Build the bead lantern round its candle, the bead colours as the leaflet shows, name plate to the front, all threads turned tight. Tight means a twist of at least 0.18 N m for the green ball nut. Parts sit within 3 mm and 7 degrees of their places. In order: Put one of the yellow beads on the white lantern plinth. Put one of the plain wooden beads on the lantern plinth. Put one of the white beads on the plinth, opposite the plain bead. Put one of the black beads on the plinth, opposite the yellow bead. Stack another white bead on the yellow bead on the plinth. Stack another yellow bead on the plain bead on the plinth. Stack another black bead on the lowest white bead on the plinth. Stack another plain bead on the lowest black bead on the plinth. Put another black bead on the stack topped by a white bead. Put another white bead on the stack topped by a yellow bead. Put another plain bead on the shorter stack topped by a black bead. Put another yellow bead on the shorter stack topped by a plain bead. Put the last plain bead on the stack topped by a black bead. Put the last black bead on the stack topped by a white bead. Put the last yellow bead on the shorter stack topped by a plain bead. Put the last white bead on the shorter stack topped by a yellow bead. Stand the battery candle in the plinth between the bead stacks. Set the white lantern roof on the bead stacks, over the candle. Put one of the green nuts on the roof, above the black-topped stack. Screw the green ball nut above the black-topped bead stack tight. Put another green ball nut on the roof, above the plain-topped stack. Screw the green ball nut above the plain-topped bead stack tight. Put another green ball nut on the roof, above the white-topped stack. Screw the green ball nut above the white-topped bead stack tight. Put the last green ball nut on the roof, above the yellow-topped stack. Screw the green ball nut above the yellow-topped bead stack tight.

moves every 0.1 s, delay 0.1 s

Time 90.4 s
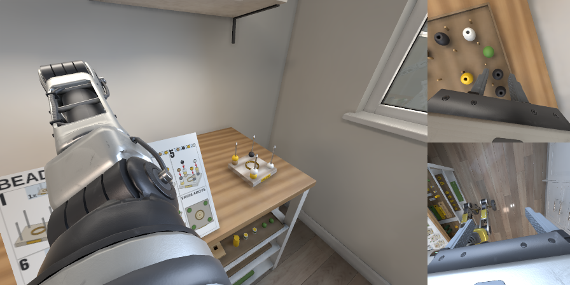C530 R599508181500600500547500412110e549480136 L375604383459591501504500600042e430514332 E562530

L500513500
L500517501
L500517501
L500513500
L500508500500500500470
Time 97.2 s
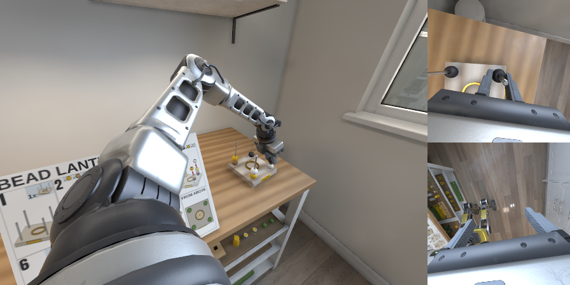C530 R599508181500600500547500412110e549480136 L562601385536591518546500411027e487513347 E562530

hold
hold
L500500500500500500512
hold
hold
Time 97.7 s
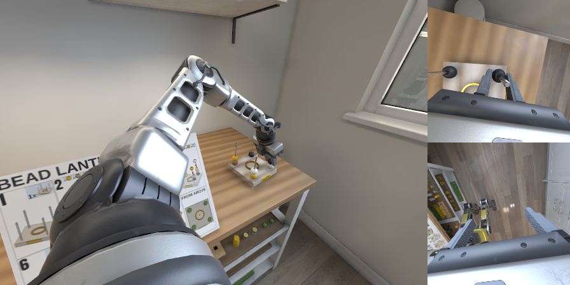C530 R599508181500600500547500412110e549480136 L562602385536591519546500411040e488514347 E562530

hold
L499499500
L499494500
L500486500
L499473500
L496462501500499500500
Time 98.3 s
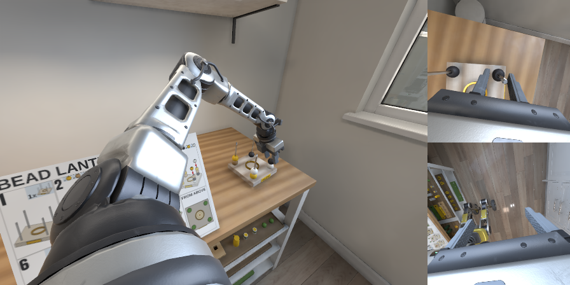C530 R599508181500600500547500412110e549480136 L562598385536591519546500411039e486512347 E562530

L489456502500498500500
L481455502500497500503
L470462504500495501500
L460472506500493501500e459494495
L453486507500491500500e454502496
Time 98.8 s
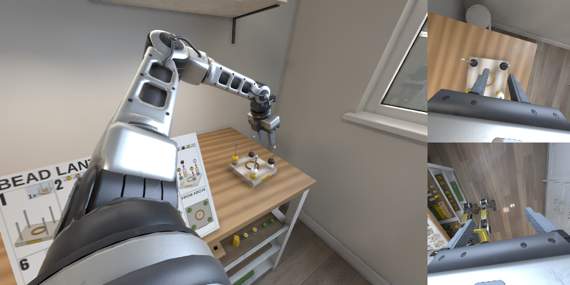C530 R599508181500600500547500412110e549480136 L551575387535591521552500414042e473503344 E562530

L449498508500491500500e455506494
L448506508499491501500e458509493
L448511507499491501500e462508491
L449513506500491501500e467501487
L449513506500490501500e473493483
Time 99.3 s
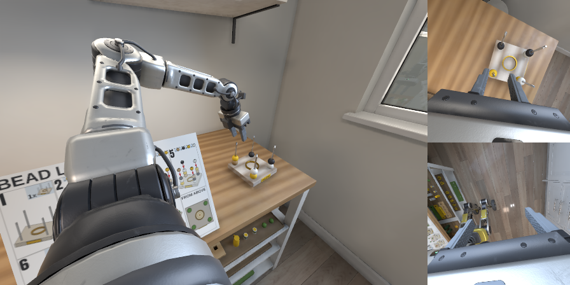C530 R599508181500600500547500412110e549480136 L523576391531591526565500424042e449506340 E562530

L448512506500490501500e478489482
L448511506500490500500e481488482
L448511506500489500500
L448511505500488501500
L448510505500488501500
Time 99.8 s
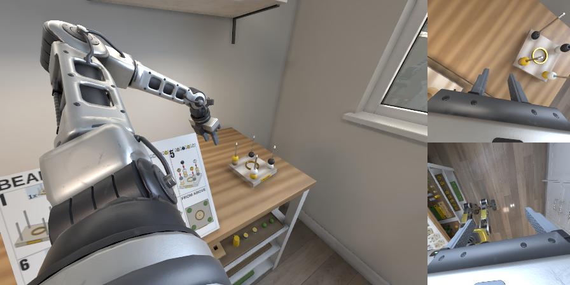C530 R599508181500600500547500412110e549480136 L492583394525591533581500441042e435500328 E562530

L448510504500488501500
L448510503500488500500
L448509503500487500500
L448508503500486501500
L448508503500486501500
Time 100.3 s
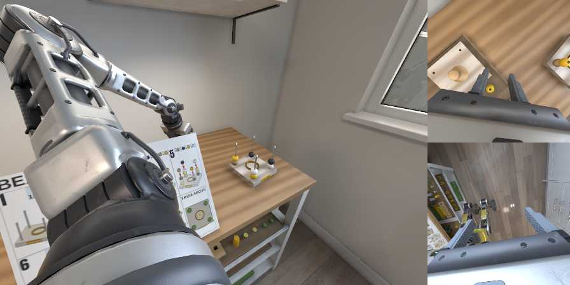C530 R599508181500600500547500412110e549480136 L466588396517591537592500460042e430498322 E562530

L448508502500486500500
L448508501500485500500
L448508501499484501500
L448507501500484501500
L448507500500484500500
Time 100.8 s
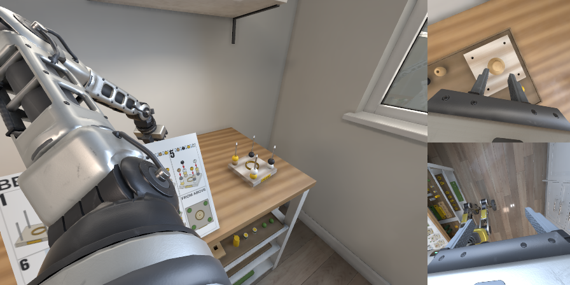C530 R599508181500600500547500412110e549480136 L437592397505591540599500488042e425499318 E562530

L448506499500483500500
L448506498500483500500e493508497
L449506499500483501500e493511499
L454506499500484501500
L460507498500486500500
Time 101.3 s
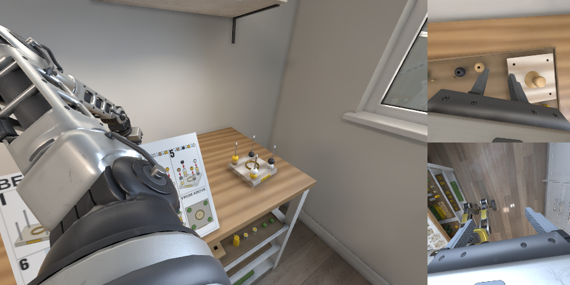C530 R599508181500600500547500412110e549480136 L408595396492591540598500520042e421503316 E562530

L472512498500490500500
L484517499500494501500
L493516500500497501500
L498512500
hold
